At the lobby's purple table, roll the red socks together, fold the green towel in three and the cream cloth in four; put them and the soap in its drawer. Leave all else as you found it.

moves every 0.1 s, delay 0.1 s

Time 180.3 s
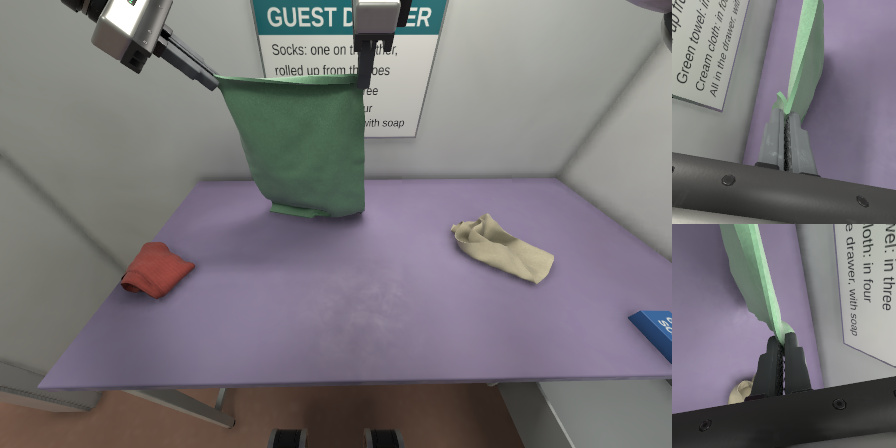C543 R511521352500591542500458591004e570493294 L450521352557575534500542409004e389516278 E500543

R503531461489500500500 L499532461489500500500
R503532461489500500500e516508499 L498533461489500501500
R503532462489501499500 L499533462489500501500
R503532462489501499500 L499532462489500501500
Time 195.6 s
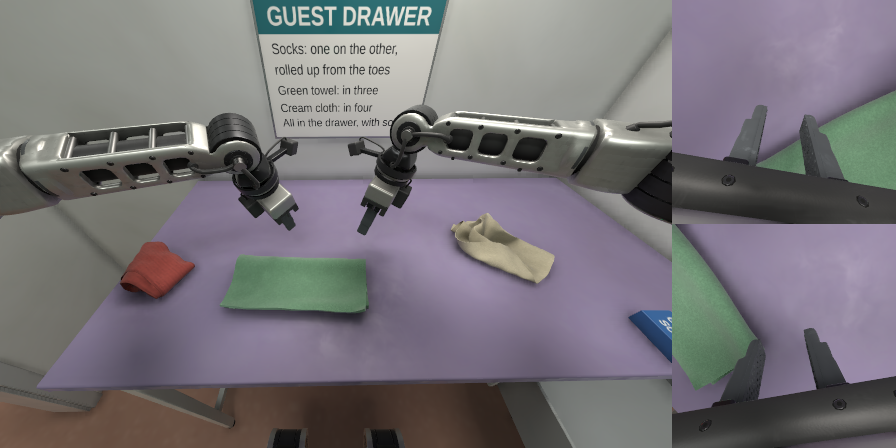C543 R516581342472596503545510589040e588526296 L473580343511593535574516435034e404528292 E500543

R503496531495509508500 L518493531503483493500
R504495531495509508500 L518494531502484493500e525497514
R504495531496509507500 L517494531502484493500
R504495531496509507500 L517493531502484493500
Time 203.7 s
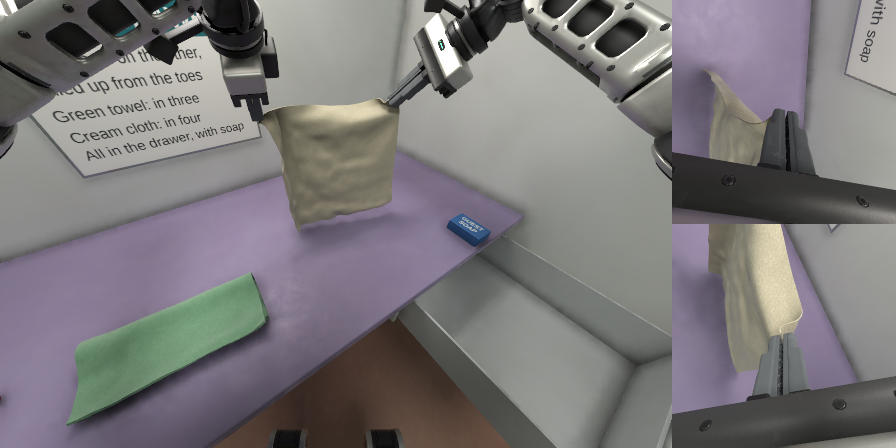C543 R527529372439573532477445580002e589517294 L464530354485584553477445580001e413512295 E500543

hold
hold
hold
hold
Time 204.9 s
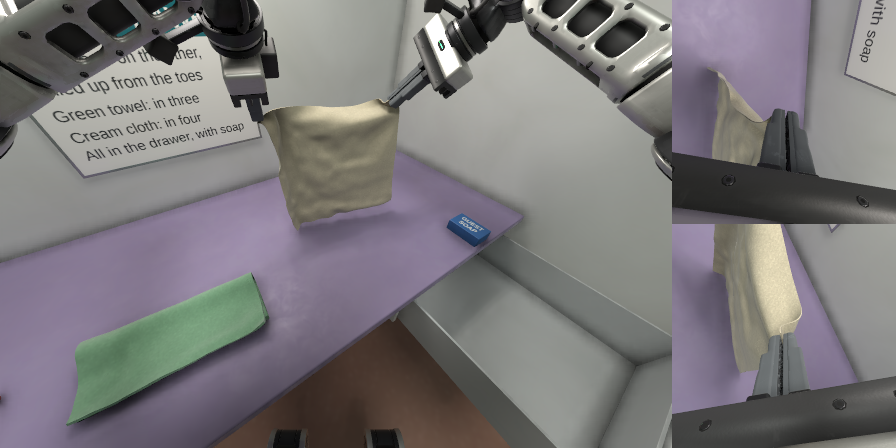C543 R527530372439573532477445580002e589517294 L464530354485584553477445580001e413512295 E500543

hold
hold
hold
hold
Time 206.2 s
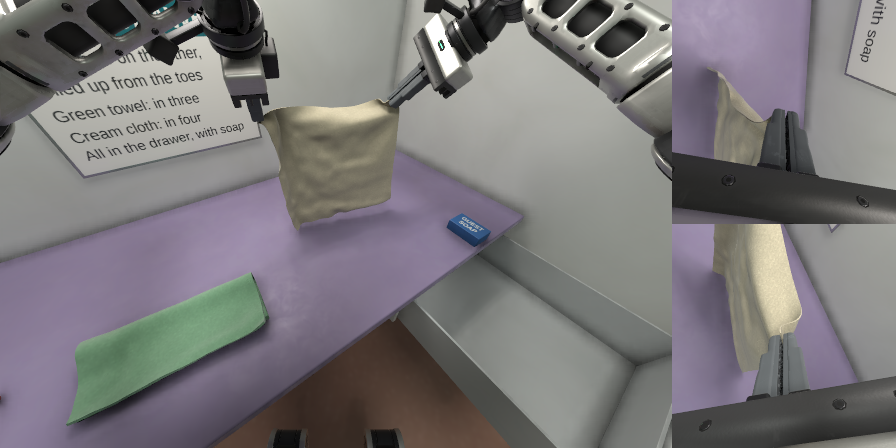C543 R527530372439573532477445580002e589517294 L464530354485584553477445580001e412508294 E500543

Le497474489
Le499474489
Le500474488
Le501475488
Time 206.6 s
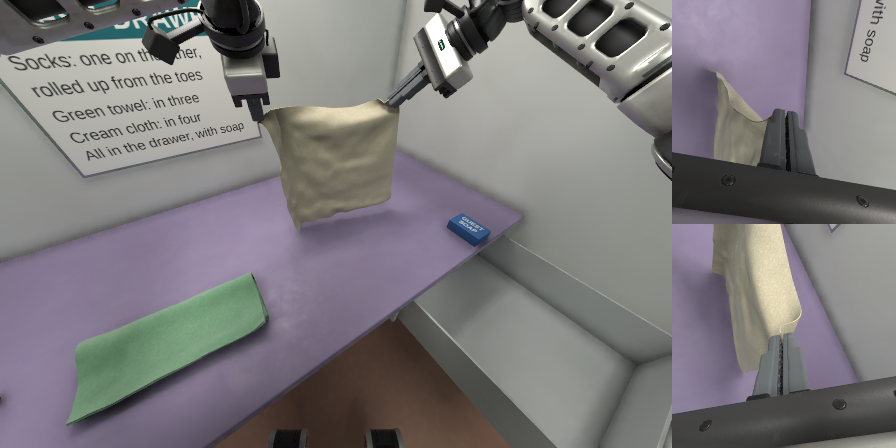C543 R527529372439573532477445580002e589517294 L465530354485584553477445580001e412497289 E500543

Le503476488
Le505476487
Le507476486
R503505492498500499500 L502504492498500499500e505481488
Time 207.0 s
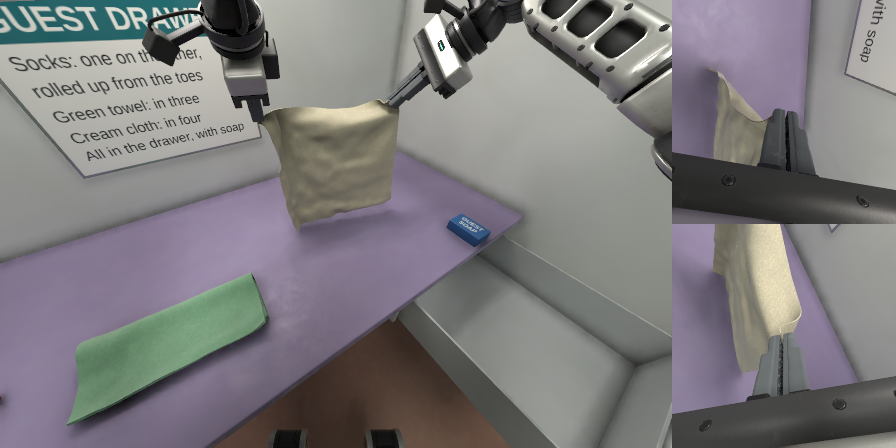C543 R527530372439573532477445580002e589517294 L465530354485584553477445580001e414486283 E500543

R507513477495500498500 L506511477495500498500e500487490
R510520467492500498500 L509518467492500498500e497494493
R511522464491500498500e526507484 L511521464491500498500e503487489
R511523464490500497500e523505484 L510523464491500498500e512473481
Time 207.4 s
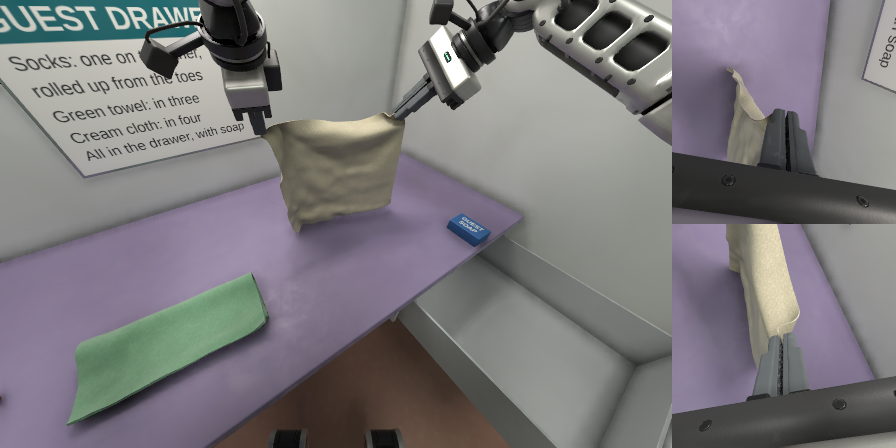C543 R531536362441577526476453585002e599520289 L467536344487588545475453585001e414481279 E500543

R511524462488500497500 L510523463489500497500e514474482
R511526462487499497500 L510524463487500496500e510485489
R511526463486499496500 L511526463486500496500e507493495
R510526463486500496500 L511526463486500496500e506496498
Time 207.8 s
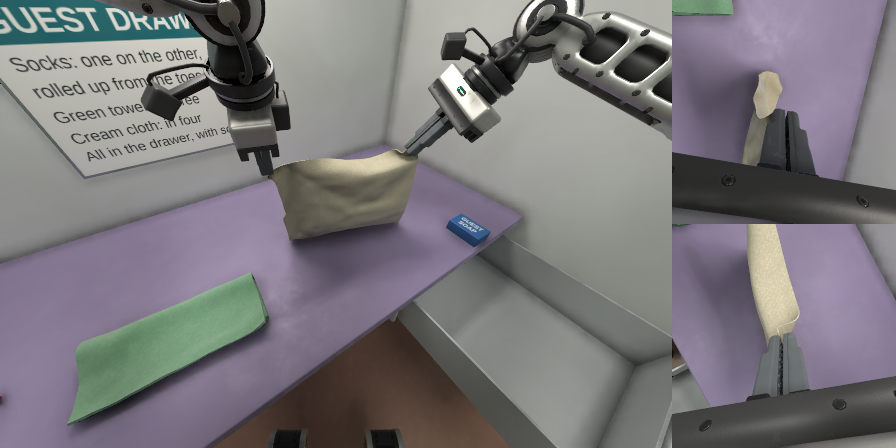C543 R535547345445583512474469592002e607523282 L472547327492595530473469591001e419473273 E500543

R510526463486500496500 L511525463486500496500e505498500
R511525463486499496500 L511526463486500496500e505500503
R511526463486500496500 L511526463486500496500e505502505
R509522469488500497500 L509521469488500497500e504503506
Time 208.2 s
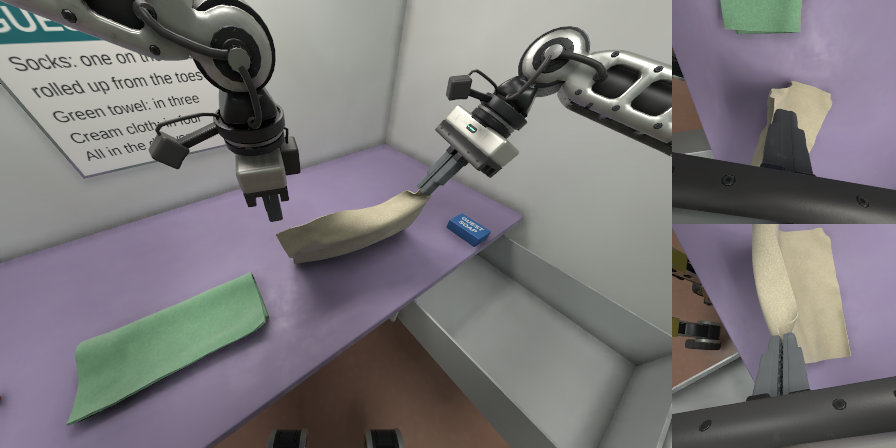C543 R540559329450586494473491596002e613527276 L477559311498600509472491596000e422472274 E500543

R505511484 L504511484
hold
L500500500
R500500500 L500500500
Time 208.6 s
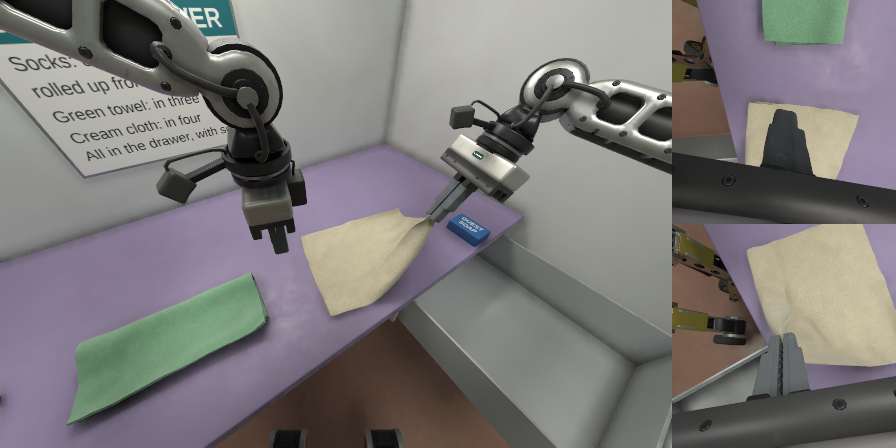C543 R542563323452587487473499596002e614528275 L479563304499600501472499596000e423473275 E500543

hold
hold
R503514508501499496500 L500504507500515500536
R506527517502499493500 L501508514500530500500
R507532521502498492500 L501509518500534500500
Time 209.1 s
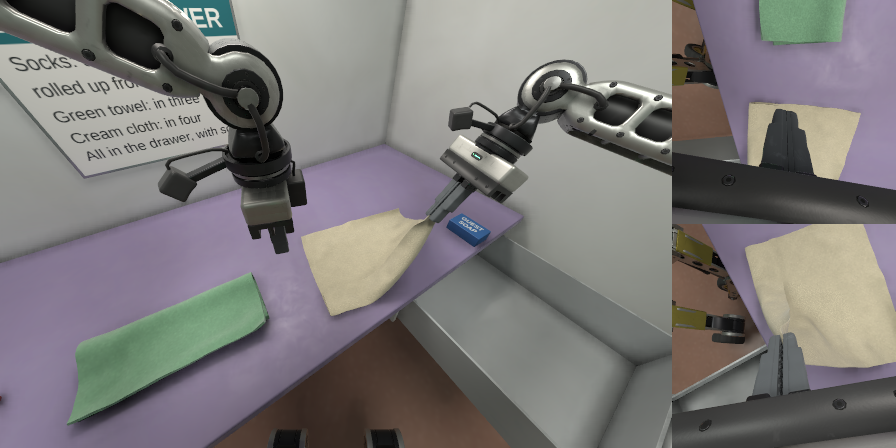C542 R543565324454588488472499596002e613528276 L479563306500600501481499598013e422474277 E500543

R508532520502498492500 L501509517500534500500
R508531519502499491500 L501509516500535500500
R507531519503499491500 L501509517500535500500
R507531519503498492500 L501509517500535500500
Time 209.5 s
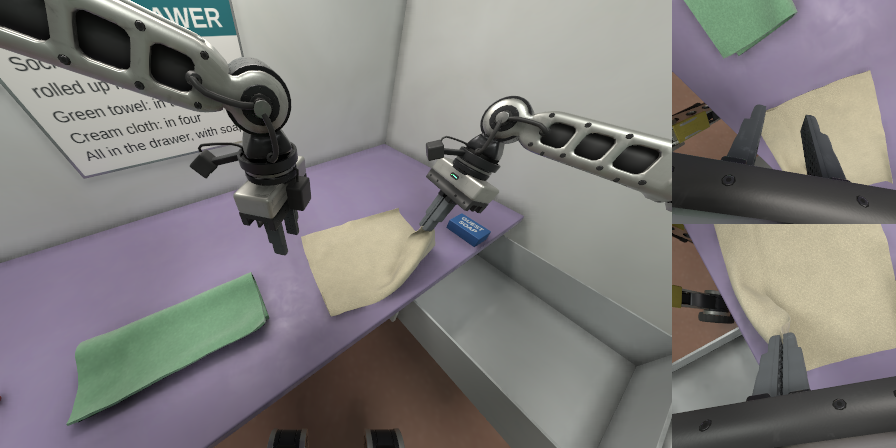C543 R546581334467594489469500595002e607532282 L479568314500600500540500592036e420485285 E500543

R507530518502498493534 L501509517500535500500
R504518511502499495500 L501510517500535500500
R501505505 L501510518500535500500
R499495509501499496500 L501509518501536500500
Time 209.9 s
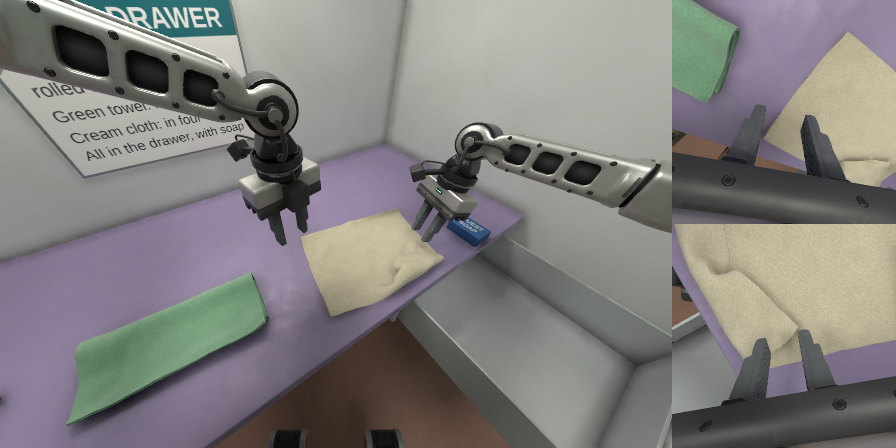C543 R548591340476597491467500594036e603534285 L480572322500600500581500558036e420493291 E500543

R498491517502499494500 L501510518501537500500e504514509
R496491520503499493500 L501510518500537500500
R497491521503498492500 L501510518500536500500
R496492522503498492500 L501510518500536500500
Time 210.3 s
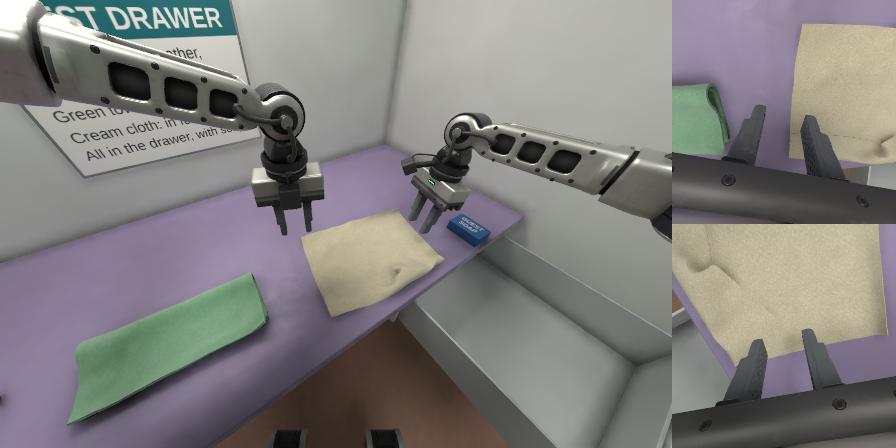C543 R547588347485599494465500594036e595531292 L480577330500600500600500506036e422500295 E500543

R496494523503499492500 L501510517500537499500
R496496524503499492500 L501509517500537499500
R495498525502499491500 L501509517500536499500
R495500526502499491500 L502509517499536498500
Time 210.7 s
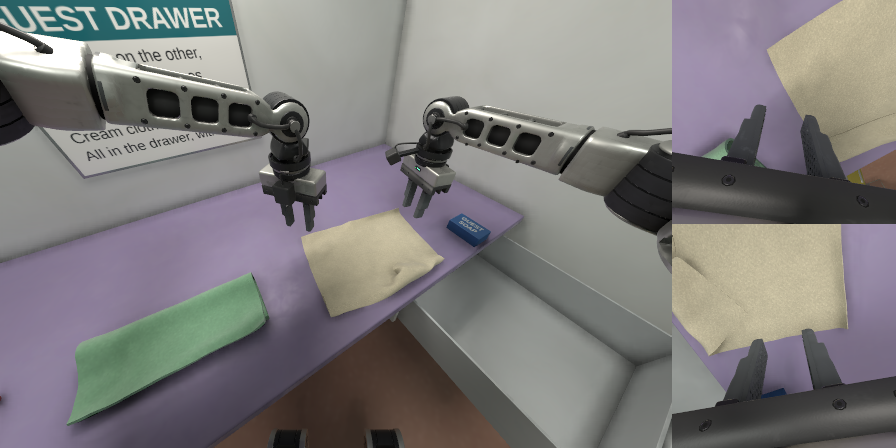C543 R546586358497600498464501593036e583529298 L481581337500600499588499452036e424508298 E500543

R495500527502499491500 L501510517499536498500
R495500528502499490500 L501509516499537498500
R495500526502499491500 L501508515499534499500e512511505
R496500515502499495500 L500505510500521499500
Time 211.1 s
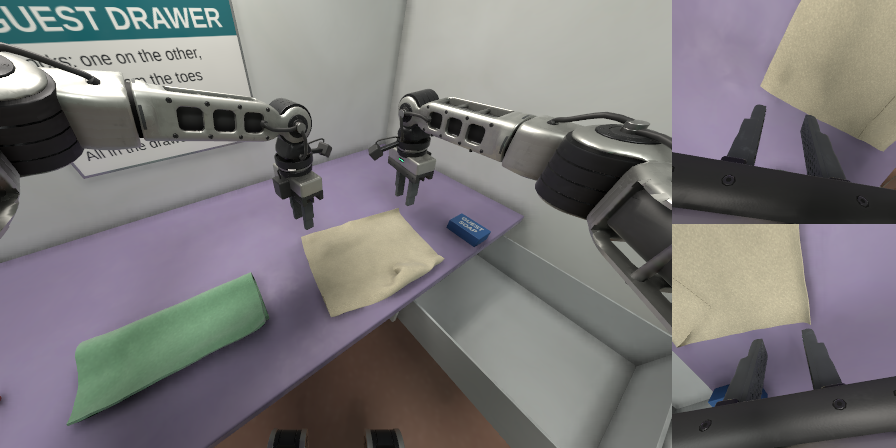C543 R543586370511599500463505593036e562528303 L481585345502600496549495413036e428514301 E500543

R499501505
R501500501501500499500 L500500500501501500500
hold
R499503500 L500503501
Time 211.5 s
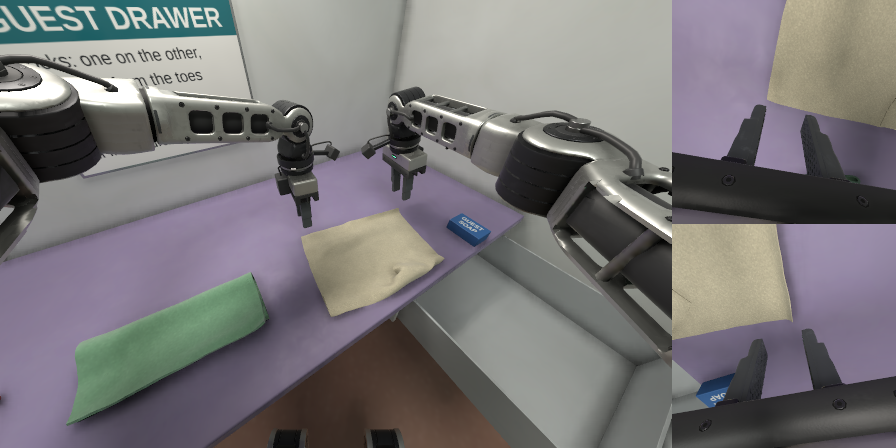C543 R543585372515599501462505592036e559528304 L481586346502600496538496408036e428515301 E500543

R499518499 L501517503
R499533498 L502533504
R500534498 L501534504
R500526499 L501526502
